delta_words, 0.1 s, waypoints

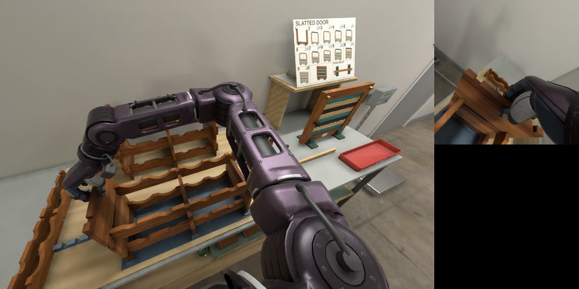R -302 355 204, 0 100 0, -94 0 -35, 7, tips 12 30 104, 19 49 105, 5 50 104, -9 36 47, -17 32 47. Base. Head -42 42. Camera 1419, 0 67 74, 100 0 0

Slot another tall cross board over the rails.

R down 1 close 7t503520492i498489495m500491495r500500500l500500500 B500499500 E502500
